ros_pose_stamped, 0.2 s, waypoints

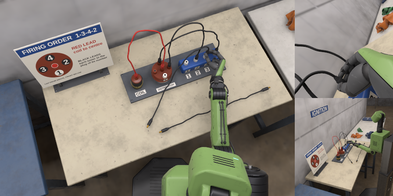R 695 -152 111, 80 59 -10, 59 -80 0, 10, tips 15 35 124, 24 60 125, 7 59 125, -11 43 56. Base. Camera 79 137 1242, 32 1 -95, 2 -100 0
pose: {position: {x: 0.6947, y: -0.1519, z: 0.1113}, orientation: {x: -0.703, y: -0.232, z: -0.639, w: 0.210}}
gripper: {position: 0.0097}
thumb: {thumb_x: 0.0153, thumb_y: 0.0347, thumb_z: 0.1238}
index: {index_x: 0.0236, index_y: 0.0596, index_z: 0.1251}
middle: {middle_x: 0.0070, middle_y: 0.0593, middle_z: 0.1255}
ring: {ring_x: -0.0107, ring_y: 0.0429, ring_z: 0.0556}
base: {forward: 0.0000, left: 0.0000, turn_left: 0.000}

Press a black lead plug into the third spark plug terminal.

pose: {position: {x: 0.6946, y: -0.1490, z: 0.1021}, orientation: {x: -0.696, y: -0.258, z: -0.643, w: 0.187}}
gripper: {position: 0.0000}
thumb: {thumb_x: 0.0203, thumb_y: 0.0707, thumb_z: 0.1048}
index: {index_x: 0.0206, index_y: 0.0416, index_z: 0.1171}
middle: {middle_x: 0.0050, middle_y: 0.0393, middle_z: 0.1135}
ring: {ring_x: -0.0108, ring_y: 0.0429, ring_z: 0.0556}
